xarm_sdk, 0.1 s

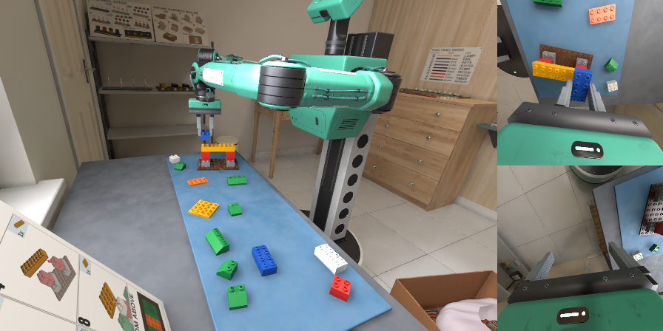R 464 -320 192, 0 -1 -100, 18 98 -1, 110. L 548 -61 143, 0 0 -100, 97 -25 0, 30. Base. Camera 777 787 401, -40 -82 -40, -91 42 6
right.set_servo_cartesian([463.6, -320.5, 191.8, -179.2, 0.1, 169.4])
right.set_gripper_position(850)
left.set_servo_cartesian([548.3, -60.8, 143.3, -179.8, 0.2, 75.5])
left.set_gripper_position(235)
base.move(0.0, 0.0, 0.0)

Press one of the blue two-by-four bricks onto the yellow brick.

right.set_servo_cartesian([463.7, -320.0, 191.9, -179.1, 0.2, 169.4])
left.set_servo_cartesian([548.6, -63.2, 128.9, -179.7, 0.1, 74.7])
left.set_gripper_position(142)
base.move(0.1, 0.0, 0.0)
